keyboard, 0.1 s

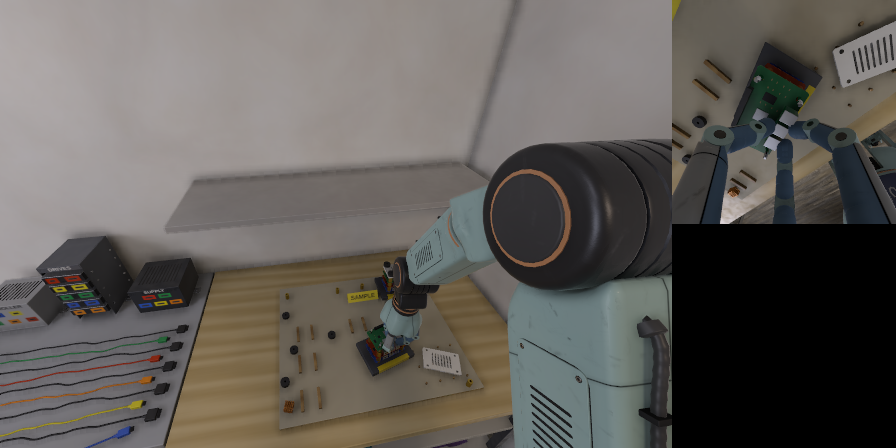R 147 627 389, -4 100 7, 39 8 -92, 15, tips 0 -19 146, 11 8 144, -12 8 145. Base. Camera 734, 0 56 83, 100 0 0

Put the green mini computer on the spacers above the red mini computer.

> f5 x15
